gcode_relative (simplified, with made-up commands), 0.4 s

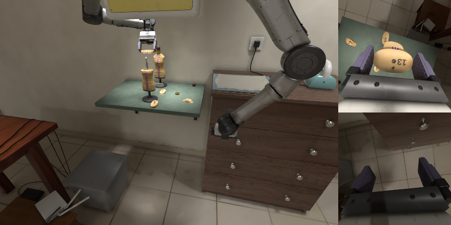R 87 -292 782, 58 0 -82, 0 -100 0, 94. L 377 197 1152, -63 -9 -77, -13 99 0, 83. Base. Camera -644 -200 1340, 83 22 -51, 24 -97 -3

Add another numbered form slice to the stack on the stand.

T2 G91 G1 X-27.4 Y2.2 Z-8.3 A0.0 B0.0 C-7.3 S77.2
